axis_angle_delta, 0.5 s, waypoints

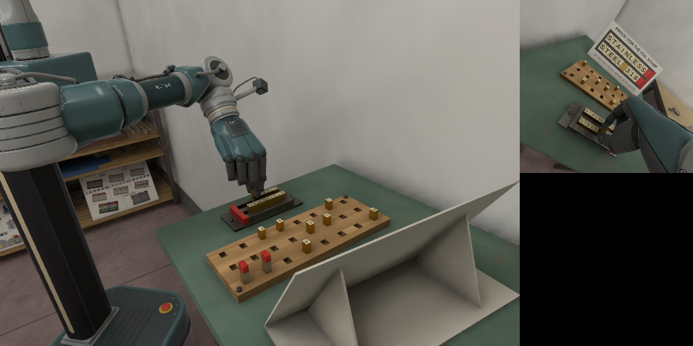R 568 -118 48, 2 -2 -100, 69 -73 2, 0, tips 15 37 125, 16 59 125, 7 45 67, -10 41 59, -21 40 53. Camera 738 -672 353, -24 87 -43, 97 23 -9

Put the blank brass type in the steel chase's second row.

position: 0.3 0.3 -1.1; rotation: -0.46 -0.88 -0.15 0.4; gripper: 0.0; thumb: 0.1 0.6 -0.2; index: 0.1 -0.6 -0.2; middle: 0.0 0.0 0.0; ring: 0.0 -0.1 0.1; little: 0.0 0.0 0.1
